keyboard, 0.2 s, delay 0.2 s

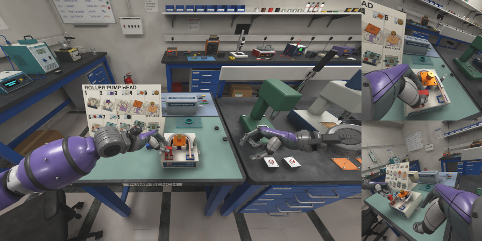R 237 361 252, -68 71 -19, -27 0 96, 26, tips 15 18 124, 15 75 125, 6 44 74, -10 40 66. L -56 419 302, 73 67 -14, 1 -20 -98, 3, tips 15 -35 124, 16 -61 125, 6 -45 63, -10 -42 56. Base. Head 0 41. Camera 546, 0 66 75, 100 0 0

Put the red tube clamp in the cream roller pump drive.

L> f4 x3
